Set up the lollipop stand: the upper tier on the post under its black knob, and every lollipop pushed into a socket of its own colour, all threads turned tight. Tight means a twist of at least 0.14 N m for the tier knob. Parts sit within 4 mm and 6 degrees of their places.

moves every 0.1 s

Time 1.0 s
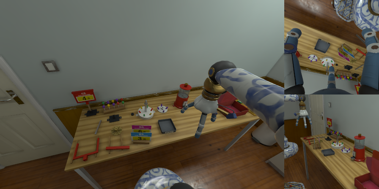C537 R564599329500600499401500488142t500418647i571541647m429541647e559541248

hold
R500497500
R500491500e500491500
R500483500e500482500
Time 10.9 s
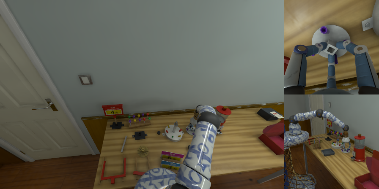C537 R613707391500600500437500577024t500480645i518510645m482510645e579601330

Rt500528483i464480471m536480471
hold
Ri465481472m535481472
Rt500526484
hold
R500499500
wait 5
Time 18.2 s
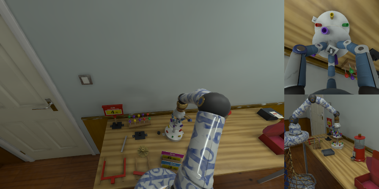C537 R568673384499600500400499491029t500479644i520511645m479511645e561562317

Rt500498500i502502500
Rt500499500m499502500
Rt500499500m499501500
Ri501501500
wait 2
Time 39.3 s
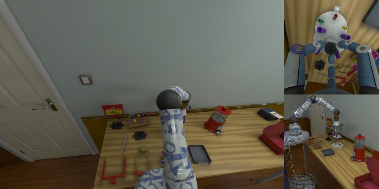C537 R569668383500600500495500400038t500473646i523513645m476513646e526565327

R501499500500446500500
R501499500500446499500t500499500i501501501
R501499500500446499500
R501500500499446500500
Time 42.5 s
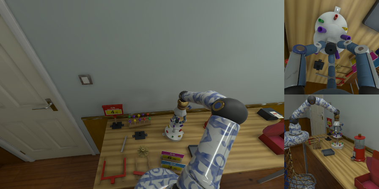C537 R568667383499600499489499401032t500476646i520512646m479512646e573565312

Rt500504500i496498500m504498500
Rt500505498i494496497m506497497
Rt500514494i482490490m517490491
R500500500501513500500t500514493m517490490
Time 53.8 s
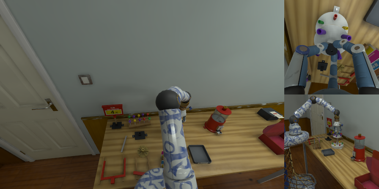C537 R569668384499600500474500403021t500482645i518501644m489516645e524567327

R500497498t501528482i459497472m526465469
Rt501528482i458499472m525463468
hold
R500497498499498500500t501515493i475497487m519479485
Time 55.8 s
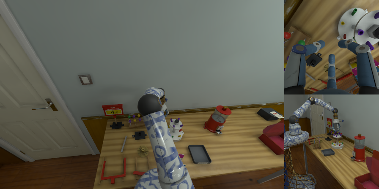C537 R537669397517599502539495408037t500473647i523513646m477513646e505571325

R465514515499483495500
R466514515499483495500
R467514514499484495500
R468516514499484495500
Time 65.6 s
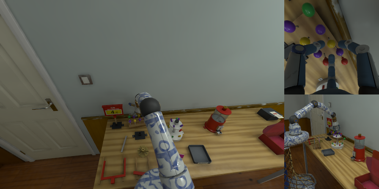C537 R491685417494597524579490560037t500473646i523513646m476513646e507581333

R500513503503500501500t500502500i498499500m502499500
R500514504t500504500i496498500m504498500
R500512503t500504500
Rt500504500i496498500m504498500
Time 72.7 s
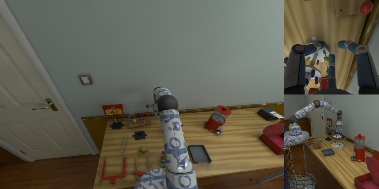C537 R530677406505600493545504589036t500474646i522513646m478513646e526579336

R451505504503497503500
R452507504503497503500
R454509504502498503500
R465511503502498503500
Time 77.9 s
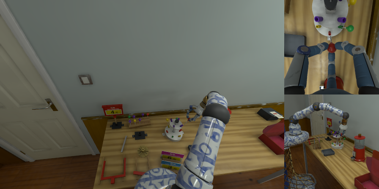C537 R596669387459591500536516592018t500483646i515509646m486508646e576582324

R500540497500500503500
R496528498500501502500
R496514499
R499503500501500500500
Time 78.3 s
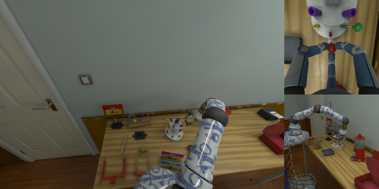C537 R595679387456590500536517591018t500483646i515509646m486508646e579588325

hold
R500499500500500500500
R499500500
R498503499
R497505499
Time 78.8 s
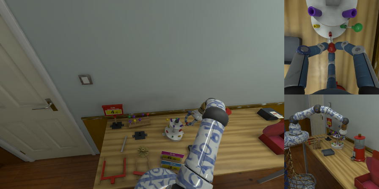C537 R595679387456590501536517592018t500483646i515509646m486508646e579588325

R497506500
R497507500t500509496i488493494m512494494
R496508499t500518491i477487486m522488486
R495509499t500526484i468482475m531482475
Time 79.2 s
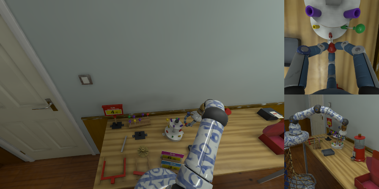C537 R593682387456590501536517592017t500484646i515508646m486508646e579589326

R495511500
R495512500t500524485i469482476m530483476
R495512499
R495511499t500524485i469482475m530482476
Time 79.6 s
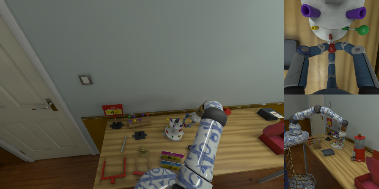C537 R592686387456590501536517592016t500485645i515508645m487508645e579590327

hold
R496508500t500525484i467481474m532481473
Rt500526483i467481473m533480472
Ri467480472
R496507500t500521488i473484481m527484480
R498504500t500507497i490494495m510494495
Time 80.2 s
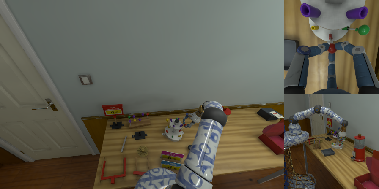C537 R592686387456590501537516592016t500485645i515509645m487508645e579590327

R500500500t500499500i500500501m500500501
R503492500t500499500i501500500m499501500
R506484500t500499500i501501500m499501500
R505474503501498498500t500498500i502501499m498501499
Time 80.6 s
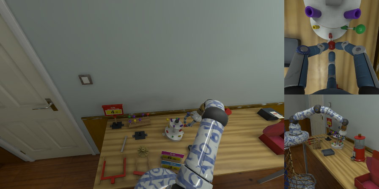C537 R594681387457590501536517592019t500483645i516509645m485509646e579589326

R498468507502496496500t500492500i506504500m493504500
R483467515503495494500t500492501i506504501m493504501
R470469520504495493500t500493501i505503501m494503501
R461475523504495493500t500496501m496501501
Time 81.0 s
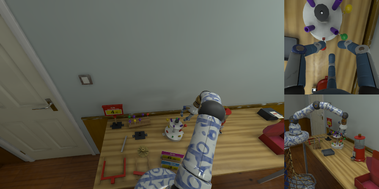C537 R585667394465594503530509595034t500475646i522513646m479513646e571579325

R456483523503494493500
R453492523503494493500
R451499521503494493500i501500500m499501500
R451504519503494493500
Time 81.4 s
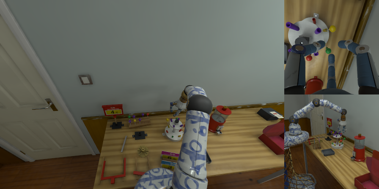C537 R565665403475597504522502598037t500473646i523513646m477513646e558573328

R451506518503495493500
R450507517502495493500
R450508516502494493500
R450509516502494493500
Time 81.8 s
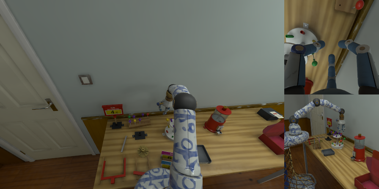C537 R543668411486599505513497599037t500473646i523513646m477514646e544573332

R450510517502494493500
R451512517502494493500
R452515516502494493500
R454519516502494493500
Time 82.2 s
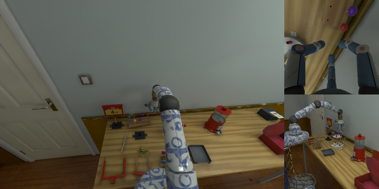C537 R522675418496600506504494600038t500473646i523513646m477514646e529580337

R459523515502494493500
R472523511502495494500
R485520507502497496500
R495512503501498498500
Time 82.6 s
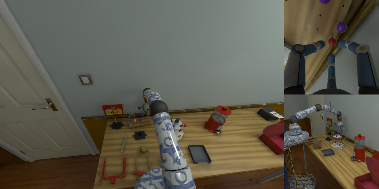C537 R512684422504600508497492600038t500473646i523513646m477514646e519591341

hold
hold
hold
R500507501502500501500
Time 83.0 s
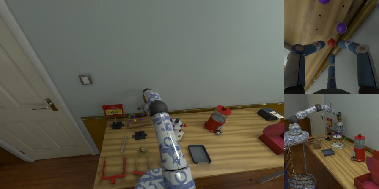C537 R512685422504600509496492600038t500473646i523513646m477514646e519592341

R499513502504500502500t500502500i498499500m502499500
R499514502t500504500i496498500m504498500
R500511502
R500507501501500500500t500504500i496498500m504497500
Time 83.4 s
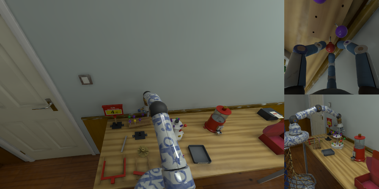C537 R511690423503599512496488599030t500477646i520512646m480512646e519593341

Rt500504500i496498500m504497500
Rm504497500
Rt500502499i497498498m504498498
Rt500514494i482490490m518490490
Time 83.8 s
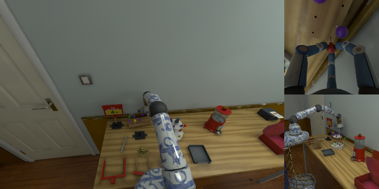C537 R511691423503599512496488599021t500481646i516509645m484509646e519593341

R500498500t500520490i476486485m524486484
R501492500t500515493i482490490m518489489
R501485500t500516492i481489489m519488488
R500479499t500515493i483490490m518489489
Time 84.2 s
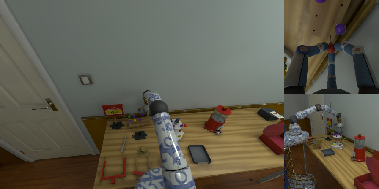C537 R512686423502599512496488599017t500483645i513508644m486508645e519591341

R500477499t500514493i484490490m517490490
R500480499t500513494i485491491m516490491
R500485500t500512494i486491492m515491492
R500491500i487492492m514491492
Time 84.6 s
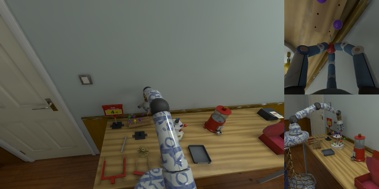C537 R511678423502599512496488599017t500482645i513508645m486508645e519587339

Rt500511495i487492493
Ri488492493m513492493
hold
R501500498t500510495i489493494m512492494
R507499491499498498500m511492494
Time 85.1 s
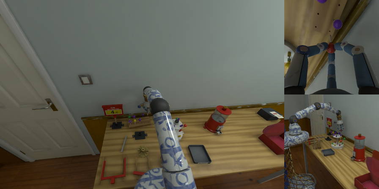C537 R512678422503599512496488599017t500482646i514508645m485508645e519586339

R513498481499496495500
R519497471498493492500i490493494m511493494
R524497463497491490500i489493494m512492493
R528498460497491489500t500512494i487492492m514491492
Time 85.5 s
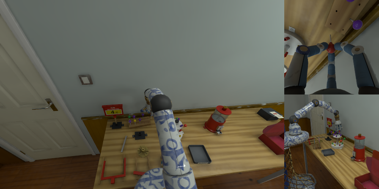C537 R520677411512599511485491599018t500482646i514508645m485508645e519575333

R528498460497491489500t500514493i485491491m516490491
R528499460497491489500i484490490m516490490
R528500460497490488500
R528501460496490488500
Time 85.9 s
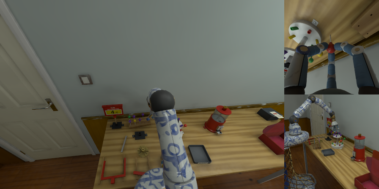C537 R533677393526596511470498595017t500482645i513508645m486508645e517564323

R527503463496491488500i485491491
R522506474497493490500
R515507484498495493500
R508505493498497496500
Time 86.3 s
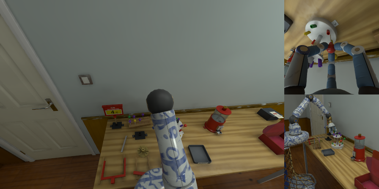C537 R543679381538592511460506591017t500482645i513508645m486508645e514560319

R502502498
R500500500
hold
hold
R501502501
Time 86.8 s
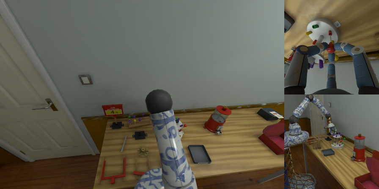C537 R543679380539591510459508591017t500482645i513508645m486508645e513561319

R503505501501500499500i485490491m515490491
R503507501
R503507500t500518491i481488487m519487488
R504508500t500527483i470482475m530481476
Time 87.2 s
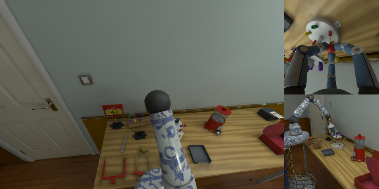C537 R544682381540591511459507591017t500482645i513507645m486508645e513562321

R505509500t500529480i468481471m532480472
R505511501m533480472
R505511501i469480472
R505511500t500528482i469480473
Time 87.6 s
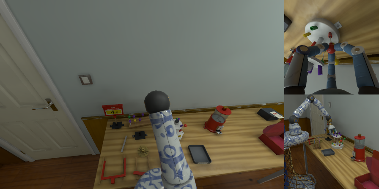C537 R546685381540591511459507591015t500484644i512508644m486508645e513564323

R505511500m533479471
R504508500t500527483i468481473m535480470
hold
hold
R502504500t500515493i482489489m520489488
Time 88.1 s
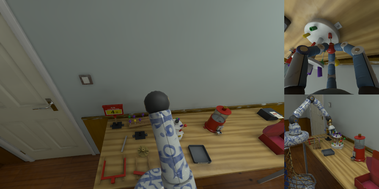C537 R547686382540591511459507591015t500484644i512508644m486508645e513565324

R500500500t500499500i500499500m500499500
R497493499i501500500m499500500
R493486499500500501500t500499500i501500500m499500500
R488480501500500503500t500498500i501501500m499501500
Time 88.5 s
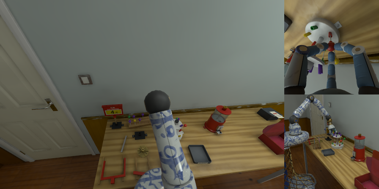C537 R545683381540591511459507591017t500483644i513508644m485508645e513563321

R484479506499500505500t500493501i506504501m494504501
R477485519499500508500t500493501i508504502m493504501
R471493531499500510500t500494502i507504502m494504501
R467498534499500511500t500497501i505502501
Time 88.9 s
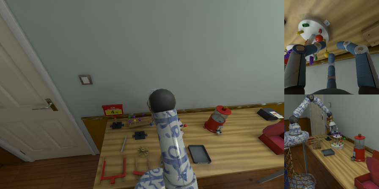C537 R534677389530595510458504591032t500475646i520512646m479512646e517562321

R463501532499500512500t500498501
R460502528499499512500i502501500m499501500
R458503524499499511500
R456503520499500511500
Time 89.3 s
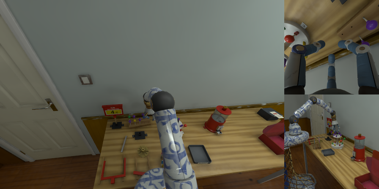C537 R516677401513599508458499591037t500474647i523513646m477513647e519569329

R454503517499500512500
R453503515499500512500
R453503514499500511500
R453504513499500511500
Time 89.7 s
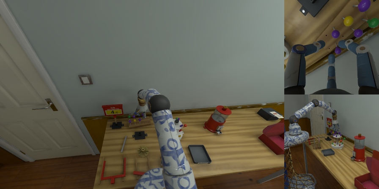C537 R495679408496600505459494591037t500474647i523513646m477514647e517578334

R453505512499500511500
R453507512499500512500
R456509512499499511500
R468511509500499509500
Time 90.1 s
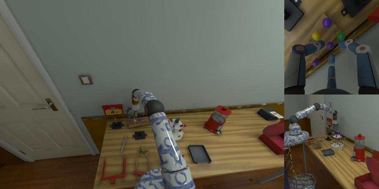C537 R475681413480598503460489591037t500474647i523513646m477514647e513591339

R479511505500500507500
R490507502
hold
hold
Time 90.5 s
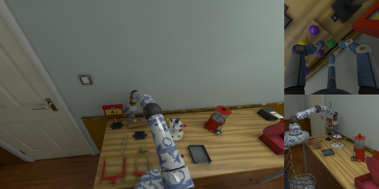C537 R469684415475597503461487591037t500474647i523513646m477514647e512596341

hold
R500503500500498500500
R499507500499496499500
R498509501499496499500
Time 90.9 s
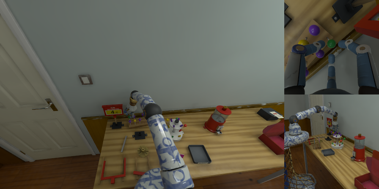C537 R469686415475597501458488590037t500474647i523513646m477514647e512598341

R497510500500496499500t500503500i498499500m502499500
R498510500t500505500i497498500m504497500
R498509500500499500500t500505500i497498500
Rt500505500i496498500m504497500
